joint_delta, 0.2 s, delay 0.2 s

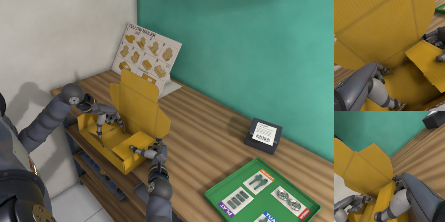R joints 18 28 -47 104 67 -18 56, 473 62 886, -10 99 -12, 99 9 -12, 67, tips 23 -8 123, 15 105 123, 6 44 74, -10 41 67, -22 39 59. L joints 1 17 -5 138 14 -100 29, 414 208 875, -1 -16 -99, -99 -14 4, 58, tips 15 3 124, 15 -97 126, 6 -44 73, -10 -41 64, -22 -39 58. Torso joints 677. Base. Camera 133 -424 1501, 53 59 -61, 77 -64 6

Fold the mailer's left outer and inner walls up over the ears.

R502501489492512515479499t486501500i500500500m501500500r500500500l500500500 L528516586531592438487442t503450493i504549492m500500498r500500497l501499497 B500500500
